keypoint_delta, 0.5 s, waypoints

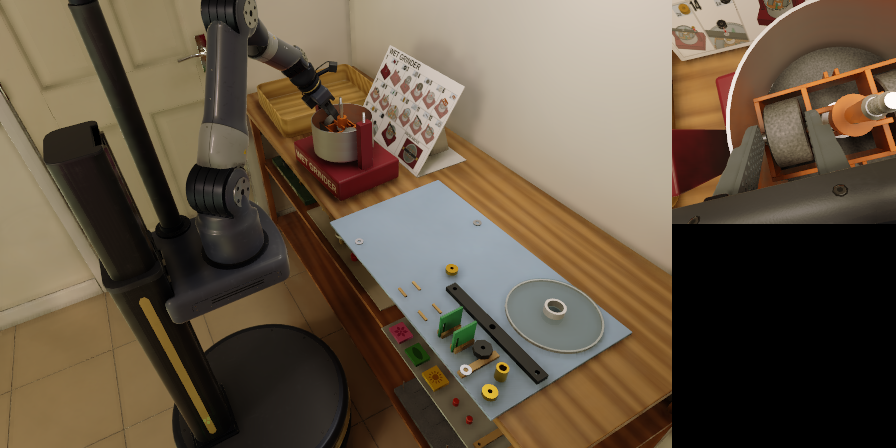R -58 662 1308, 43 87 26, 51 0 -86, 39. Base. Camera 841, -5 65 76, 100 7 0

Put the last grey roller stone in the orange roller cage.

R501455500499501500499502500 B500500500
